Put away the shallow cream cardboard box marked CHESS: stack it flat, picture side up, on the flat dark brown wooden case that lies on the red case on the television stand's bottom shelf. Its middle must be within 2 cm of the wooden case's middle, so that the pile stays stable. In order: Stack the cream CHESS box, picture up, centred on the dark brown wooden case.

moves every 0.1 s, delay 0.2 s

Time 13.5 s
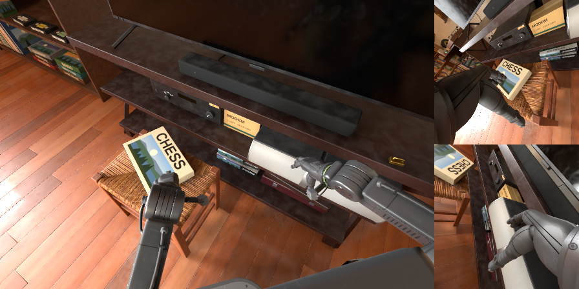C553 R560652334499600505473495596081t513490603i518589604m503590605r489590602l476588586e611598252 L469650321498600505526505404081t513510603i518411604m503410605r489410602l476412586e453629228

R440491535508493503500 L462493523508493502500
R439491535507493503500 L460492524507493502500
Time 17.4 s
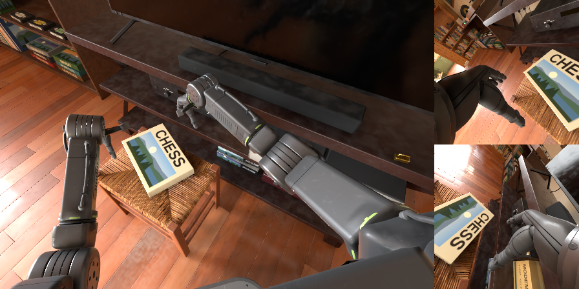C553 R475641386500600500441500580081t513490603i518589604m503590605r489590602l476588586e536597310 L415641356500600500556500417081t513510603i518411604m503410605r489410602l476412586e433617263

R501528499e499528500 L500528499e500528501
R501527499e499528500 L500527499e500528502
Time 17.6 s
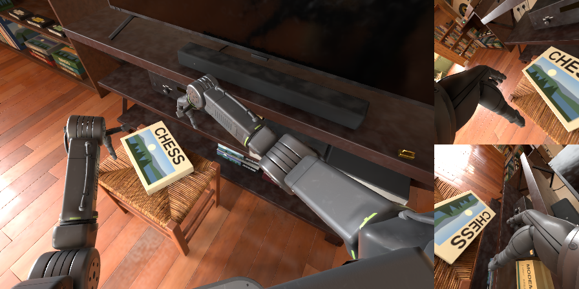C553 R475642386500600500441500580081t513490603i518589604m503590605r489590602l476588586e536597310 L416642356500600500556500417081t513510603i518411604m503410605r489410602l476412586e433618263

R500527499e499528500 L500527499e500528502
R500528499e498528500 L500528499e500528502
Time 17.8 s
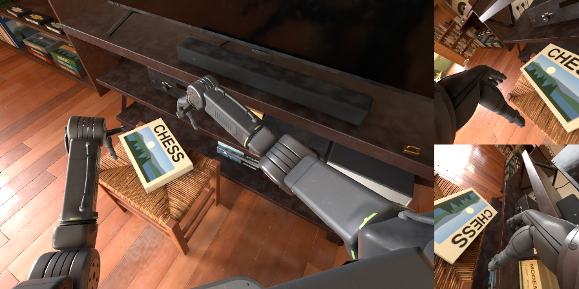C553 R475642386500600500441500580081t513490603i518589604m503590605r489590602l476588586e536597310 L416642356500600500556500417081t513510603i518411604m503410605r489410602l476412586e433618263

R500528499e498527500 L500528500e500528502
R500527499e499527501 L501527500e500527502
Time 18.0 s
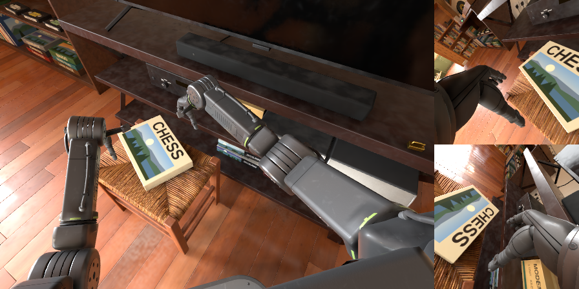C553 R475642386500600500441500580081t513490603i518589604m503590605r489590602l476588586e536597310 L415642356500600500556500417081t513510603i518411604m503410605r489410602l476412586e433618263

R500527499e499527501 L501527500e500527502
R501526499e499527501 L501526499e500527501
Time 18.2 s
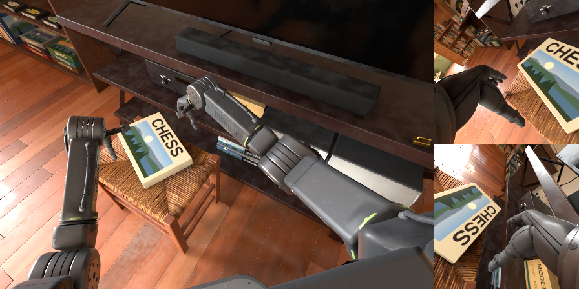C553 R475642386500600500441500581081t513490603i518589604m503590605r489590602l476588586e536597310 L415642356500600500556500417081t513510603i518411604m503410605r489410602l476412586e433617263

R501526499e499527500 L500526499e500527501
R501527499e499527500 L500527499e500527501
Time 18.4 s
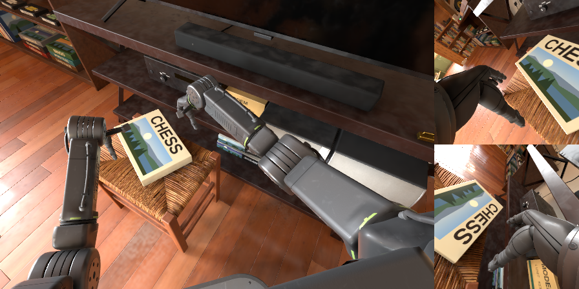C553 R475642386500600500441500580081t513490603i518589604m503590605r489590602l476588586e536597310 L416642356500600500556500417081t513510603i518411604m503410605r489410602l476412586e433617263

R500528499e498527500 L500528499e500527501
R500527499e499527500 L500528499e500527501
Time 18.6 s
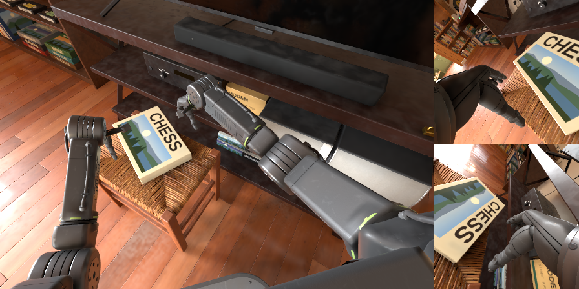C553 R475642386500600500441500580081t513490603i518589604m503590605r489590602l476588586e536597310 L416642356500600500556500417081t513510603i518411604m503410605r489410602l476412586e433617263

R500526499e499527501 L500526499e500527501
R500526499e499527501 L500526499e500527502
